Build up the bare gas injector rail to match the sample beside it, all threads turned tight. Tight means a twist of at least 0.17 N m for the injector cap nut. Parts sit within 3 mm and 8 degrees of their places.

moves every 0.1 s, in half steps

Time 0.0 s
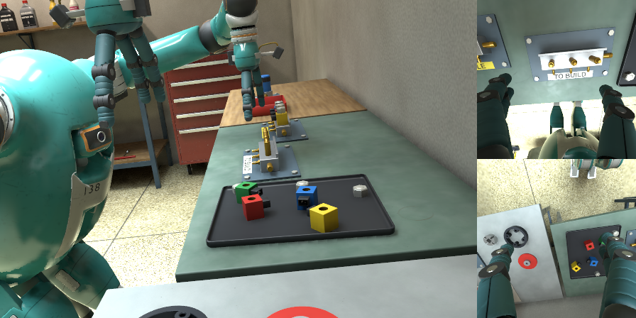C518 R463524390500600500517500599126t500425646i512574647m488574647e392476367 L502550497500600500482500402126t500575645i512426647m488426647e483510567

hold
E510500
E535500
E566500
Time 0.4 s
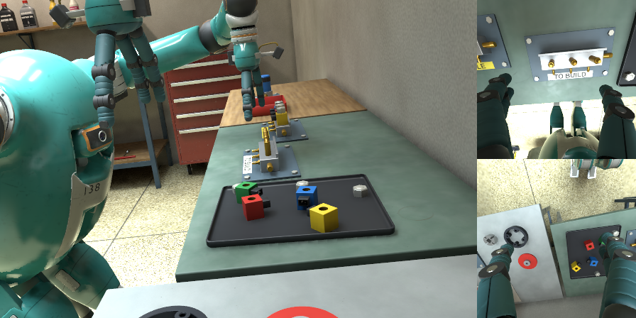C518 R463524390500600500517500599126t500425646i512574647m488574647e392476367 L502550497500600500482500402126t500575645i512426647m488426647e483510567

E591500
E597500
E581500
hold
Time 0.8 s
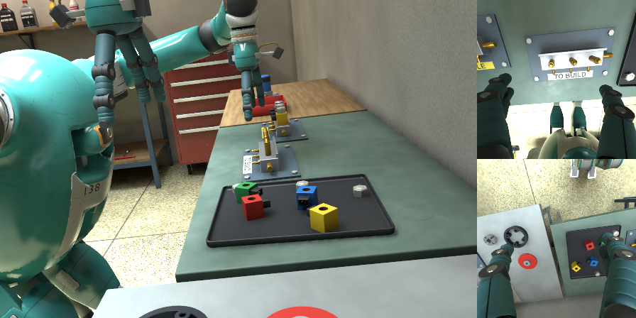C518 R463524390500600500517500599126t500425646i512574647m488574647e392476367 L502550497500600500482500402126t500575645i512426647m488426647e483510567

hold
hold
hold
hold
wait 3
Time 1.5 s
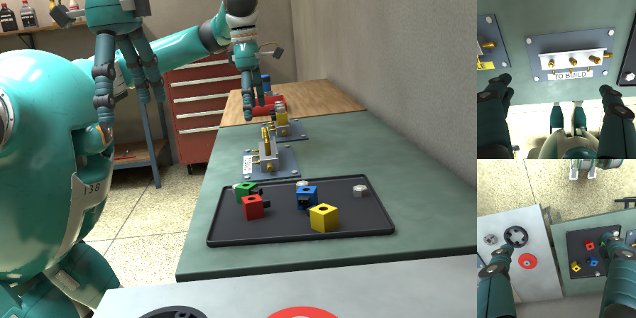C518 R463524390500600500517500599126t500425646i512574647m488574647e392476367 L502550497500600500482500402126t500575645i512426647m488426647e483510567

B501497500
B503492500
B505486500
B506481500
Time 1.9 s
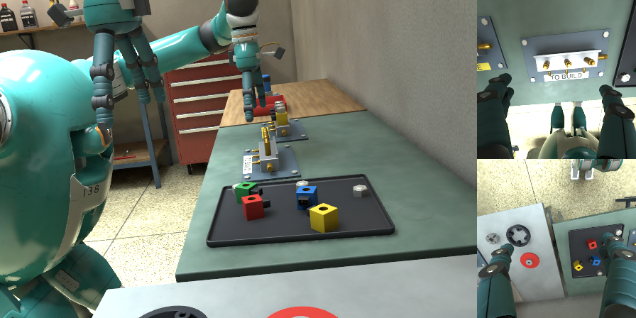C518 R464524386500600500517500599126t500425646i512574647m488574647e393476364 L503550493500600500482500402126t500575645i512426647m488426647e484510564

B508477500
B509474499
B511470499
B512467500
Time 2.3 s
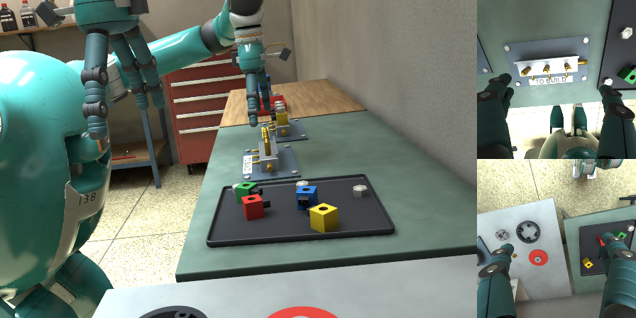C518 R465524374500600500517500598126t500425646i512574647m488574647e394476352 L505550480500600500482500402126t500575645i512426647m488426647e486510552

B512465500
B512463500
B513462499
B513463499
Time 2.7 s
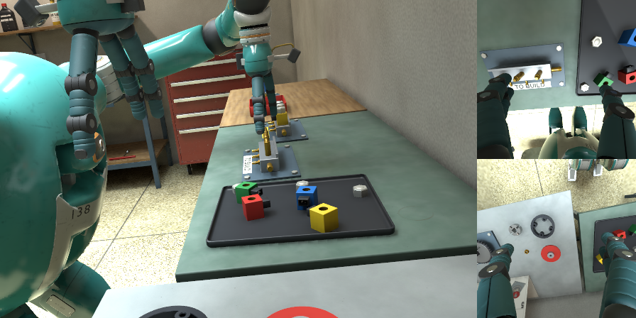C518 R468524357500600500517500598126t500425646i512574647m488574647e397476336 L507550463500600500482500402126t500575645i512426647m488426647e488510535

B513464500
B512465500
B512466500
B511469499
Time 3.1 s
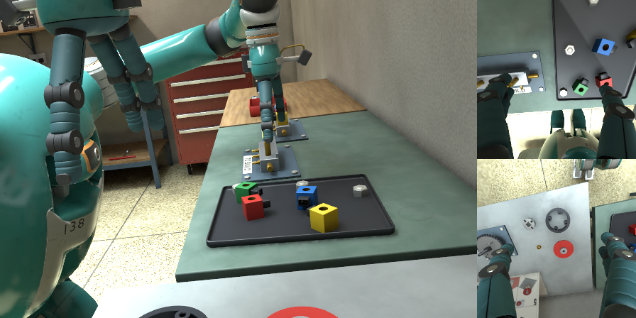C518 R470524341500600500517500598126t500425646i512574647m488574647e399476320 L510550447500600500481500402126t500575645i512426647m488426647e491510519

B509473500
B508477500
B507481500
B505486500
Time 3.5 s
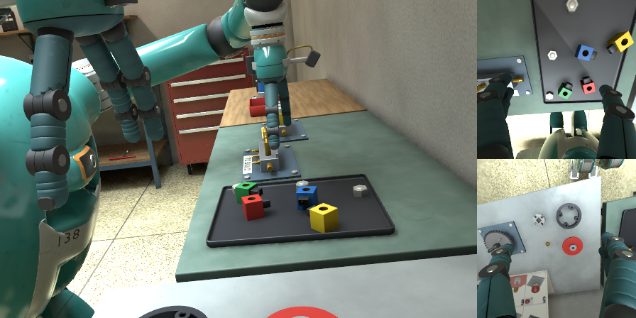C518 R472524331500600500518500598126t500425646i512574647m488574647e401476309 L512550437500600500481500402126t500575645i512426647m488426647e493510508

B503491500
hold
hold
hold
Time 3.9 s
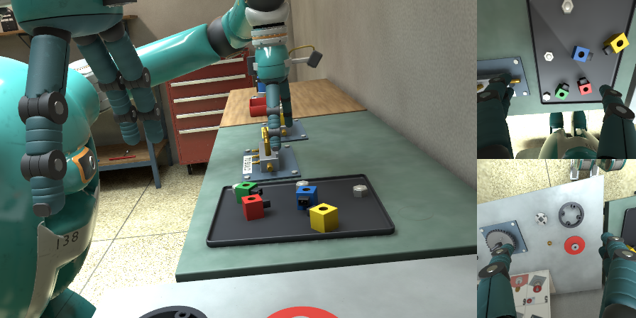C518 R472524330500600500518500598126t500425646i512574647m488574647e401476306 L512550436500600500481500402126t500575645i512426647m488426647e493510506

hold
hold
L503502490500502500500t500497500i500503500m500503500
L507506483500506500500t500489500i500511500m500511500
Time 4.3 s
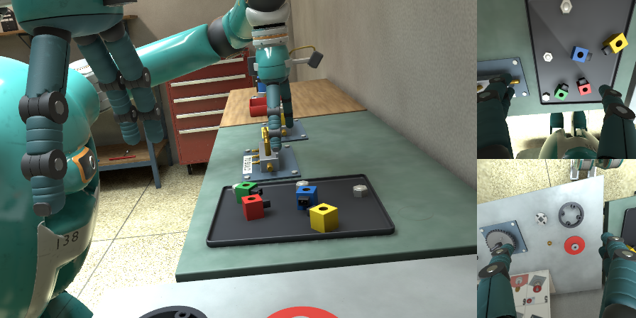C518 R472524330500600500518500598126t500425646i512574647m488574647e401476307 L512551435500600500480500402126t500573646i512428647m488428647e493510506

L512510473500508500500t500488500i500512500m500512500
L515514465500510500500t500490500i500511500m500511500
L519518459500512500500t500493500i500511500m500511500
L520522455500514498500t500494500i500511500m500511500
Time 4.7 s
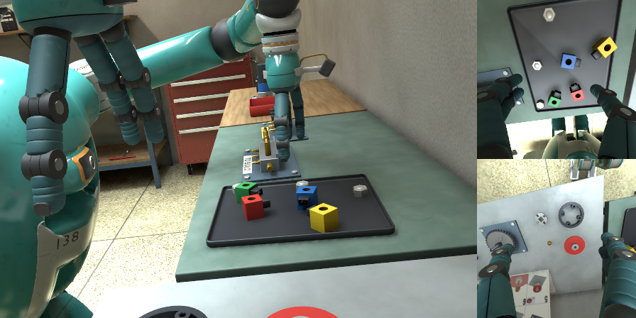C518 R472524330500600500518500598126t500425646i512574647m488574647e401476307 L516554427499600500472500404099t500560646i512444647m488444647e495512498

L520526455500514498500t500494500i500511500m500511500
L517530459500512500500t500494500i500511500m500511500
L513534469500508500500t500493500i500511500m500511500
L508534481500506498500t500492500i500511500m500511500
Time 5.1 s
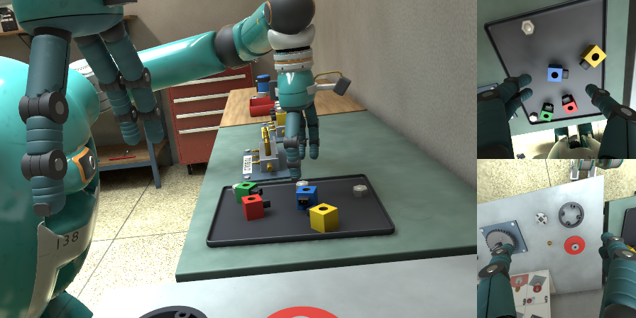C518 R472524330500600500518500598126t500425646i512574647m488574647e401476307 L519561419500600501465500406078t500552646i512457647m488457647e497515490

L505528490t500491500i500505500m500505500
L502520496498502500500t500491500i500505500m500505500
L500510500t500491500i500504500m500504500
L500504502t500491500
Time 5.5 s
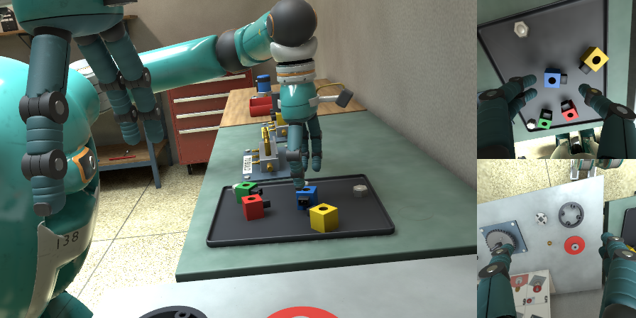C518 R472524330500600500518500598126t500425646i512574647m488574647e401476307 L519564418500600500464500407061t500541646i512463647m488463647e498518489

Lt500496499i500507499m500507499
L500500500t500498500i500501500m500501500
L500502500t500498500
L498514500i500498500m500498500
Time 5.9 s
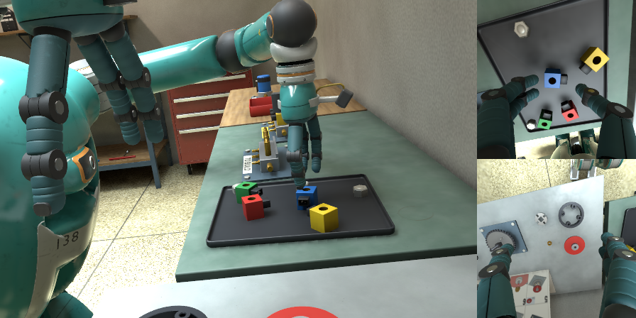C518 R472524330500600500518500598126t500425646i512574647m488574647e401476307 L519565418500600500464500407055t500537646i512465647m488465647e498518489

L496528502t500499500
L496536502
L498536502500502500500
L500532502
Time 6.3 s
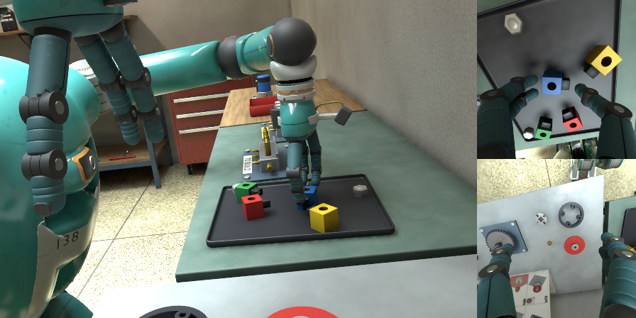C518 R472524330500600500518500598126t500425646i512574647m488574647e401476307 L519572419500600500463500407055t500537646i512465647m488465647e498521490

L500528500
L498516500
hold
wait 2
Lt500495500i500505500m500505500
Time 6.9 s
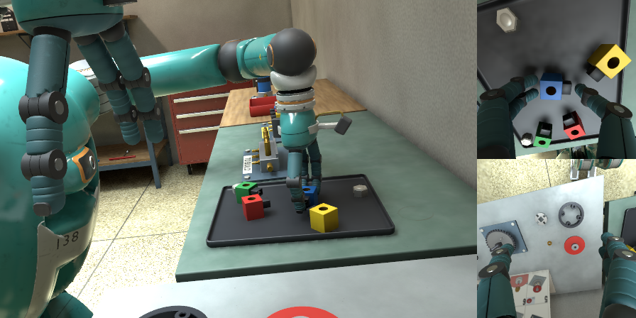C518 R472524330500600500518500598126t500425646i512574647m488574647e401476307 L519575419500600500463500407055t500537646i512465647m488465647e498523491

hold
Lt500495500i500505500m500505500
Lt500494500i500505500m500505500
Li500505500m500505500
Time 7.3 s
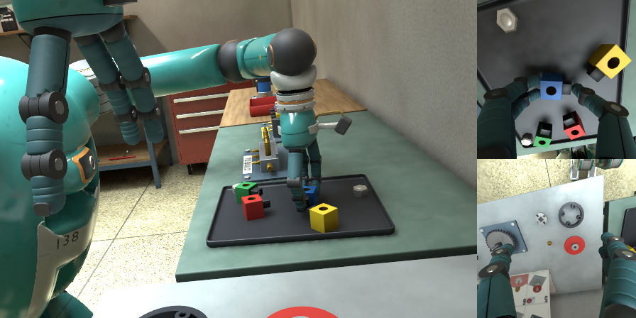C518 R472524330500600500518500598126t500425646i512574647m488574647e401476307 L519575419500600500463500407044t500531646i512470647m488470647e498523491

Lt500496499i500503500m500503500
Lt500487496i500509498m500509498
Lt500478492i500516495m500515495
L500484500i500517495m500516495
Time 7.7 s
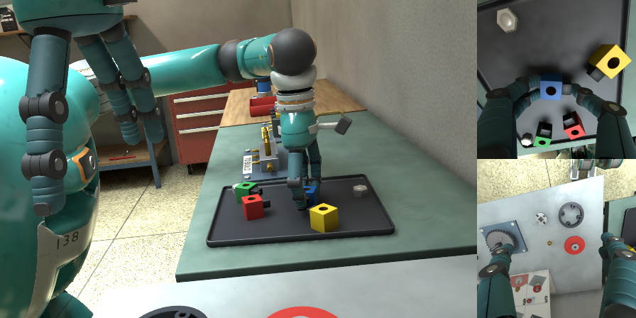C518 R472524330500600500518500598126t500425646i512574647m488574647e401476307 L519575419500600500463500407039t500528645i512472646m488472646e498523491

L500456500m500517495
L498436522500510500500t500480494m500516496
L491434557500526500500t500481494i500516496
L487446591500538500500m500515496
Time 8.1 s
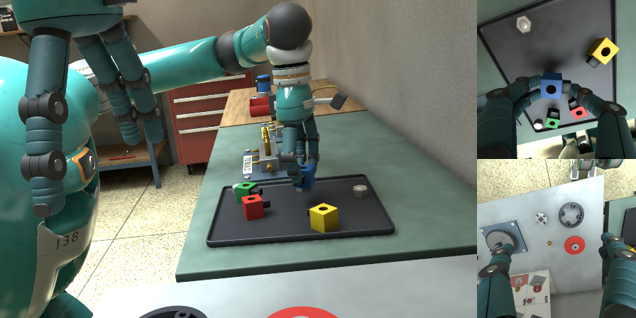C518 R472524330500600500518500598126t500425646i512574647m488574647e401476307 L518564424500600500455500411038t500528645i512472646m488472646e497518496

L483460609500546500500
L483472615502552502500
L482474617502552502500t500482494i500515496
L483474615502552500500e448480596
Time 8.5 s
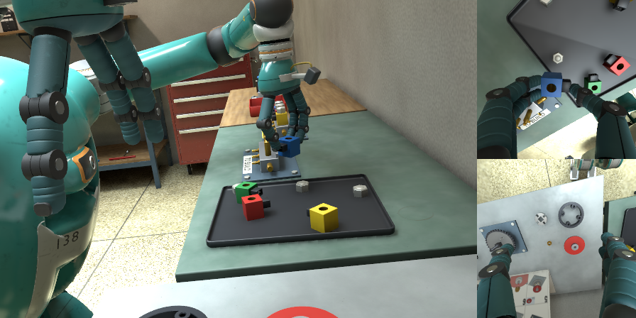C518 R472524330500600500518500598126t500425646i512574647m488574647e401476307 L514557448500600500426500432038t500528645i512472646m488472646e489515517

L482476617502552500500
L480478619500552502500
L480486617500552502500
L482492617502554500500
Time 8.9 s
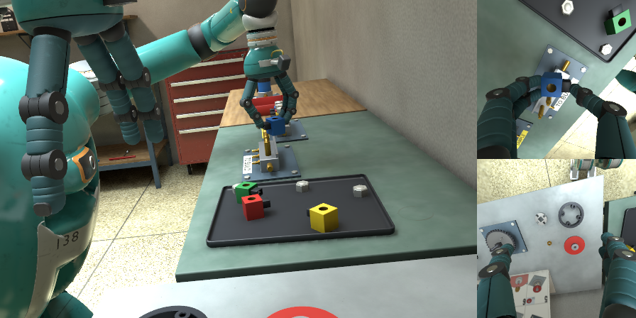C518 R472524330500600500518500598126t500425646i512574647m488574647e401476306 L510552474500600499406500465038t500528645i512472646m488472646e474512537

L482496617502554500500
L486498603502546500500
L488500575502534500500
L492500546500522500500
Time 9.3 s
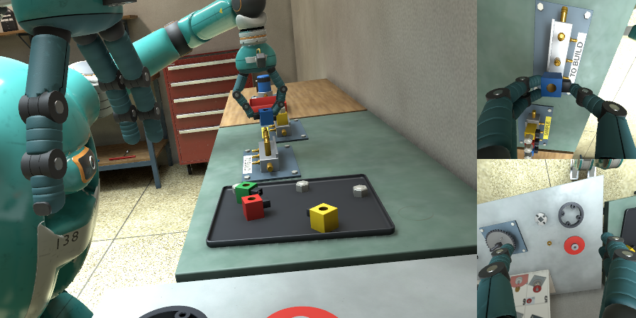C518 R472524330500600500518500598126t500425646i512574647m488574647e401476307 L507552495501600500400501497038t500528645i512472646m488472646e458508550

L498500524500512502500
L499500512502506502500
hold
hold
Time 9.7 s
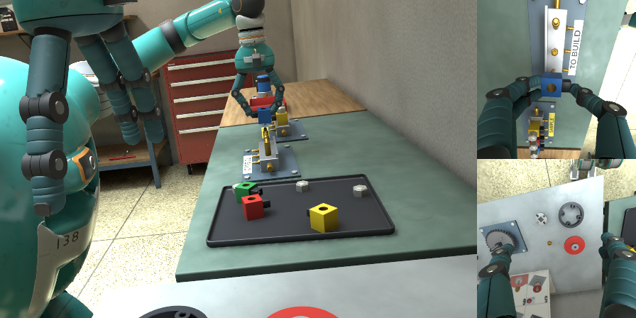C518 R472524330500600500518500598126t500425646i512574647m488574647e401476307 L507552499500600500400500503038t500528645i512472646m488472646e455507551

hold
L500516500498500498500
L498532502496500498500
L498540502
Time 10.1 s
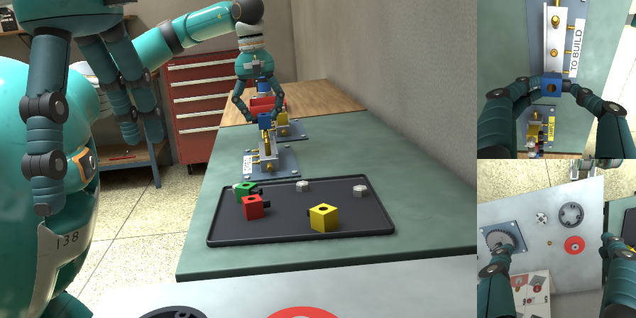C518 R472524330500600500518500598126t500425646i512574647m488574647e401476307 L506556499501600499400501503038t500528645i512472646m488472646e454507552

L500540500
L500540498
L500534500
L500524500
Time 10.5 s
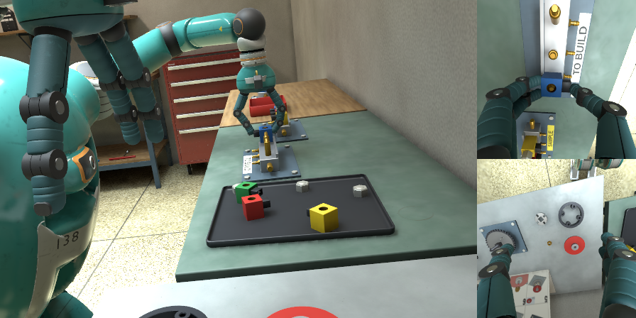C518 R472524330500600500518500598126t500425646i512574647m488574647e401476307 L506564499501600499400501503038t500528645i512472646m488472646e453508552

L500514498
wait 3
Lt500491498i500508499m500508499
L500498498t500501500i500501500m500501500
Lt500501500i500499500m500499500
L500492498t500502500i500497500m500497500
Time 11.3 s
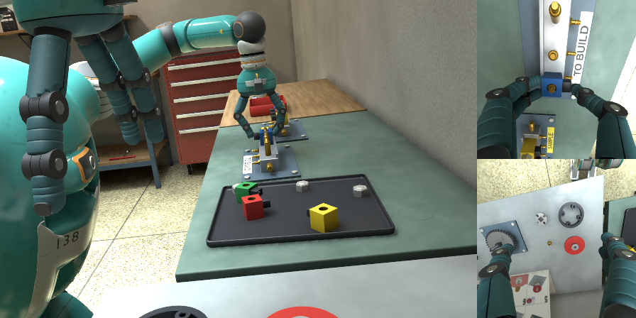C518 R472524330500600500518500598126t500425646i512574647m488574647e401476307 L507565499501600499400501503042t500530645i512471647m488471647e453509552

L498470498t500503500i500496500m500496500
L498446494500494500500t500506500i500494500m500494500
L498434472500466500500e523494486
L495440443500434502500t500504500i500497500e544500476
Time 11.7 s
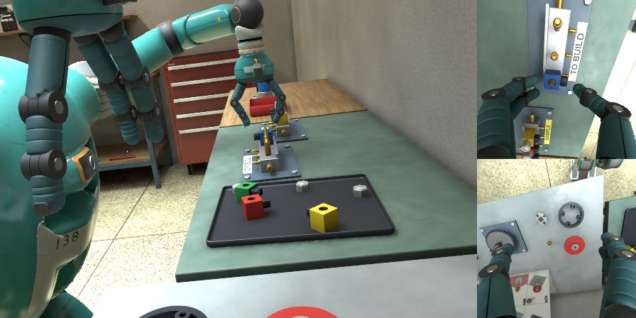C518 R472524330500600500518500598126t500425646i512574647m488574647e401476307 L506556496501600499400501493052t500535645i512466647m488466647e455508551

L494462427500412502500e555500466
L492488421500404502500e553498464
L491502419500400502500e549486460
L491506417498398502500e548480454
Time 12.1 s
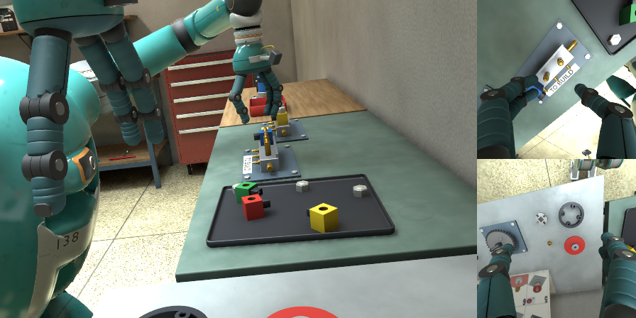C518 R472524330500600500518500598126t500425646i512574647m488574647e401476307 L504551480500600499426500432054t500536645i512465647m488465647e466507543

L491508415498398500500e550488450
L491514415500398500500e552498448
L491514415500396500500e553498442
L491516413498394500500e549496440
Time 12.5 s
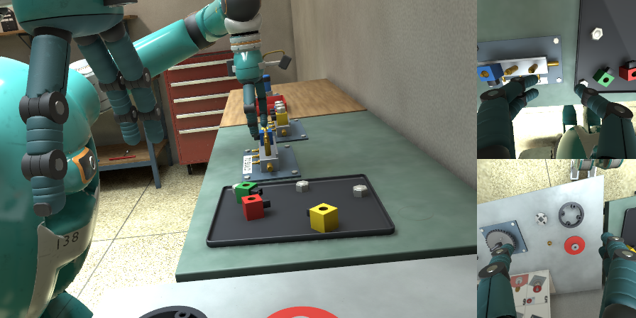C518 R472524330500600500518500598126t500425646i512574647m488574647e401476307 L502553462500600500493500400054t500536645i512465647m488465647e477505532

L491520413498392502500e546492434
L491522413498392502500
L491522411500392500500
L491520409500390500500
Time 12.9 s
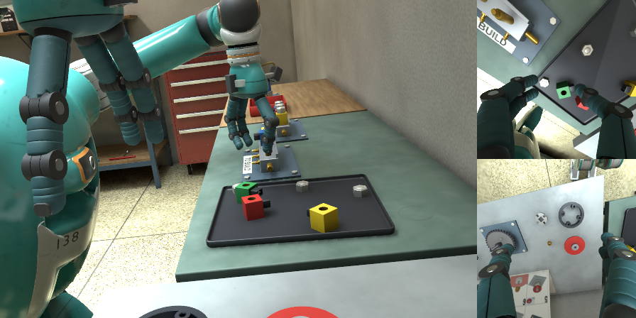C518 R472524330500600500518500598126t500425646i512574647m488574647e401476307 L500558443500600500566500424054t500536645i512465647m488465647e487504516

L489522409500388500500
L489522409498386500500e525488414
L491524415498394500500
L493530435500420500500
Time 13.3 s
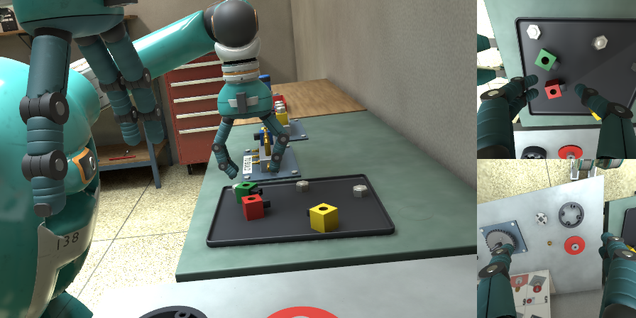C518 R472524330500600500518500598126t500425646i512574647m488574647e401476307 L498563423500600500600500495054t500536645i512465647m488465647e493502498

L495532459500450500500
L497522484498476500500
hold
hold
